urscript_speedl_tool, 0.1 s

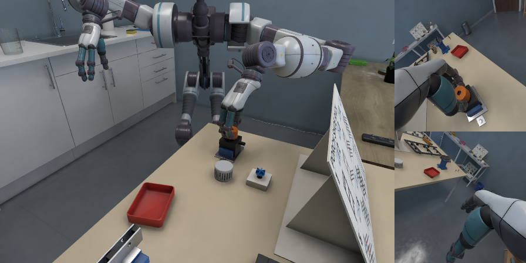R -386 257 921, 0 100 0, -11 0 -99, 119, tips 21 -14 152, 30 130 154, 6 130 155. L 116 395 701, 0 100 0, 55 0 83, 34, tips 22 -31 153, 35 -85 155, 9 -85 154. Base. Camera 1240, 0 50 87, 100 0 0

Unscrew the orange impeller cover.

speedl(in_tool([0.000, 0.000, 0.000, 0.00, 0.00, 0.00]), a=5) # right
rq_move(0) # right
set_thumb([0.000, 0.000, 0.000]) # right
set_index([0.000, 0.000, 0.000]) # right
set_middle([0.000, 0.000, 0.000]) # right
speedl(in_tool([0.003, 0.005, 0.008, -0.06, 0.08, -1.83]), a=5) # left
rq_move(214) # left
set_thumb([0.000, 0.000, 0.000]) # left
set_index([0.000, 0.000, 0.000]) # left
set_middle([0.000, 0.000, 0.000]) # left
set_base([0.000, 0.000, 0.00])
